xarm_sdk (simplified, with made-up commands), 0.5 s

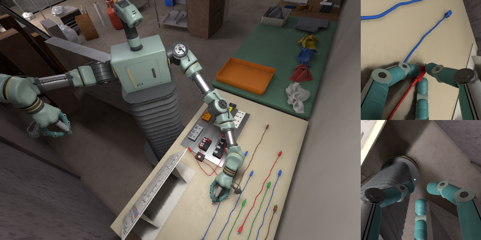R 364 -372 428, 0 0 -100, -65 -76 0, 23, tips 0 -20 147, 17 9 146, -17 9 146. L 720 174 16, 51 -63 -59, 37 -46 81, 13, tips 0 17 146, 10 -4 144, -15 -6 146. Base. Camera 857 47 947, -59 8 -80, 27 96 -10
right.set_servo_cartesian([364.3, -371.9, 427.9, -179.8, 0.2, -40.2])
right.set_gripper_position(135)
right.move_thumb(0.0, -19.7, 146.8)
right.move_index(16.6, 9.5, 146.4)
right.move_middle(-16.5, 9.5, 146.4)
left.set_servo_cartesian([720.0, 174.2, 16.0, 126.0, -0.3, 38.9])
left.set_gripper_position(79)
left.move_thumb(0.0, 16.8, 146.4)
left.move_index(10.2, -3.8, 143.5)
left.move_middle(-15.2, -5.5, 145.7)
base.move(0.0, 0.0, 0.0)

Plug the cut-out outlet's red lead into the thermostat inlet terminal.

right.set_servo_cartesian([364.8, -371.7, 427.9, -179.9, 0.3, -40.2])
right.set_gripper_position(138)
right.move_thumb(0.0, -19.8, 146.8)
right.move_index(16.8, 9.7, 146.5)
right.move_middle(-16.8, 9.7, 146.6)
left.set_servo_cartesian([719.6, 173.7, 12.2, 126.1, -0.1, 38.8])
left.set_gripper_position(0)
left.move_thumb(0.0, 15.7, 146.4)
left.move_index(-8.4, 1.8, 131.1)
left.move_middle(0.8, 0.1, 137.2)
